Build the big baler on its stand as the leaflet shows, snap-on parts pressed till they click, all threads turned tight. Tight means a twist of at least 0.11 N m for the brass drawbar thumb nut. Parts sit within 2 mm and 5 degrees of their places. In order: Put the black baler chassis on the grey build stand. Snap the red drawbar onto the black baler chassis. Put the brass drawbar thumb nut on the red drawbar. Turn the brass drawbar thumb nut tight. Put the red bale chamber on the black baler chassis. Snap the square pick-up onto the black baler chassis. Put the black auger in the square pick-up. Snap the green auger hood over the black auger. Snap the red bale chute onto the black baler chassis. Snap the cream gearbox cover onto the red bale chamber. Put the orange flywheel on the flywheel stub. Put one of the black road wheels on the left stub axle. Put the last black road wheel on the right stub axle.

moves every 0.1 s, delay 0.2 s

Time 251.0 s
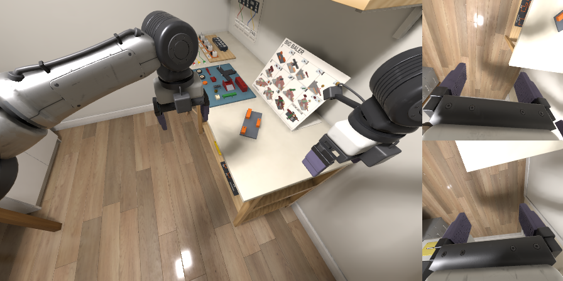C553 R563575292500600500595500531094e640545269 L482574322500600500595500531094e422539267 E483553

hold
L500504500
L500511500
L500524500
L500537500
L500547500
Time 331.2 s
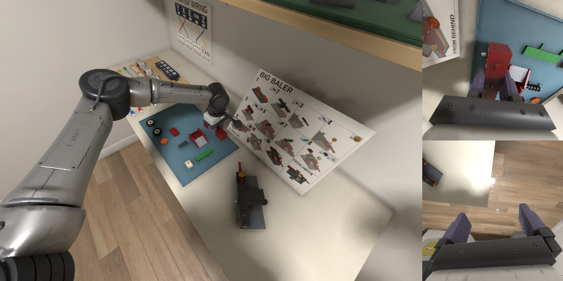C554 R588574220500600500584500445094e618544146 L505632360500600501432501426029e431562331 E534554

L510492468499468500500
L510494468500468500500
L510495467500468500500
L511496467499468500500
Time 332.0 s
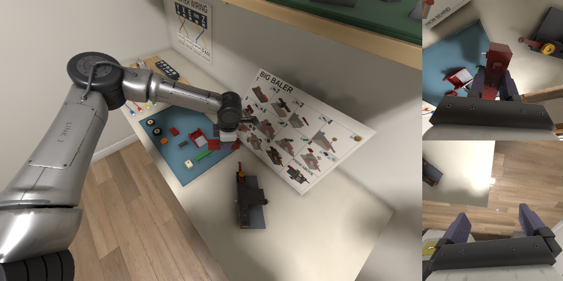C554 R588574220500600500584500445094e618544146 L514626333500600500518500402029e437553330 E534554

L510500468499468500500
L510500468499468500500
L510500467500468500500e519492496
L510500467500468500500e521491495
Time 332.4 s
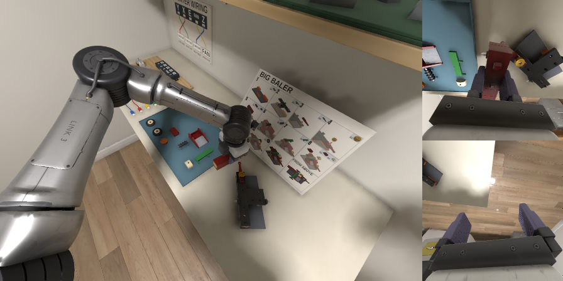C554 R588574220500600500584500445094e618544146 L518626319500600500561500421029e443551329 E534554

L510501467500468500500e522493495
L510501467500468500500e522495495
L511501467500469500500e523495494
L511503466499471500500e524496493
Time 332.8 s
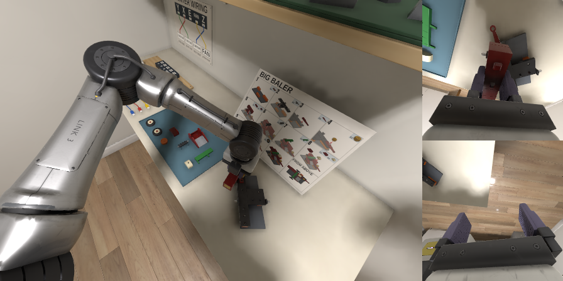C554 R588574220500600500584500445094e618544146 L522627305500600501590501457029e452548327 E534554

L510506467499475500500
L507513476500484500500
L504519487500492500500
L501518495500497500500
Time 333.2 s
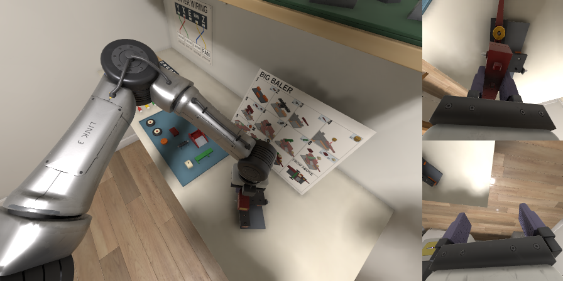C554 R588574220500600500584500445094e618544146 L527629291499600500600501494029e462548325 E534554

L500512499
L500505500
L500502500
hold
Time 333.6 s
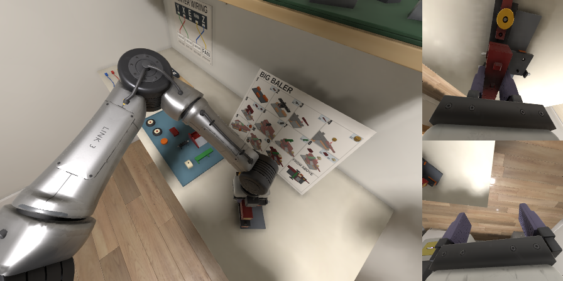C554 R588574220500600500584500445094e618544146 L527635289499600500600501499029e464551325 E534554

hold
L500500500500499500500
L500501500499499500500
L500503500
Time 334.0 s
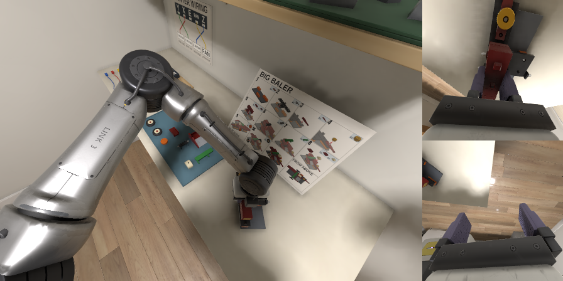C554 R588574220500600500584500445094e618544146 L527635289499600500600501499029e465552325 E534554

L500506501
L500508501
L500508500
hold
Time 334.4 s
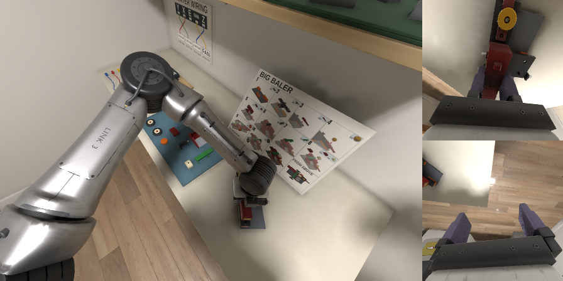C554 R588574220500600500584500445094e618544146 L527637289499600499600501500029e465554325 E534554

L500502499
hold
hold
L500502499499500500510
hold
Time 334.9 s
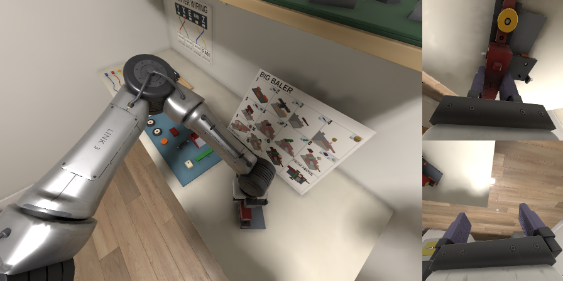C554 R588574220500600500584500445094e618544146 L527639289500600500600500500029e465554325 E534554

hold
hold
hold
L500500500
hold
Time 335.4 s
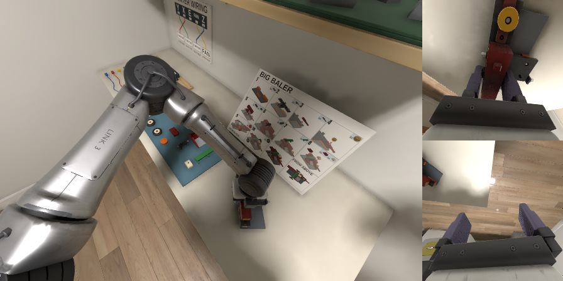C554 R588574220500600500584500445094e618544146 L527639289500600499600500500039e465554325 E534554

hold
L500497500
L500492500500500500478
L500484500e498488498
L498479503e493484499
L488477519500503500500e476484504
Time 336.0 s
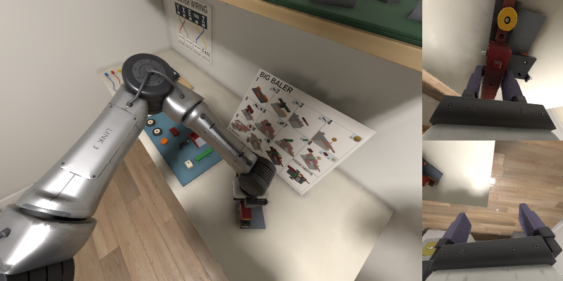C554 R588574220500600500584500445094e618544146 L527637289500600499600500500039e465554325 E534554

L477478537500507500500
L469484550500513500500
L466492554500518500500
L465497555500519500500e448504506
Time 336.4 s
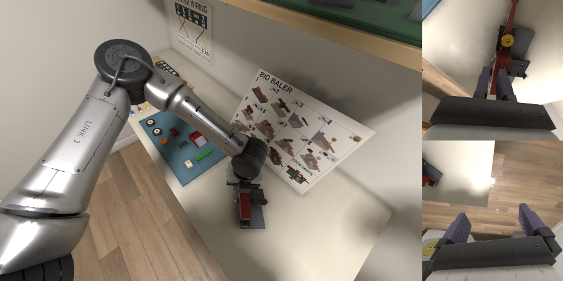C554 R588575220500600501584500445094e618544146 L521628299500600499600500493017e455547326 E534554

L465498555501520500500e452505503
L465499555501520500500e455507501
L465500556500520500500e461507499
L466501556500520500500
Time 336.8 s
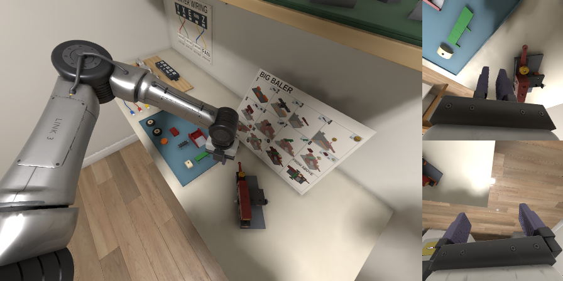C554 R588574220500600501584501445094e618544146 L506626322500600500594500465017e433549329 E534554

L466501556501520500500
L466503555501520500500
L466505554501520500500e482509498
L469508550501517500500
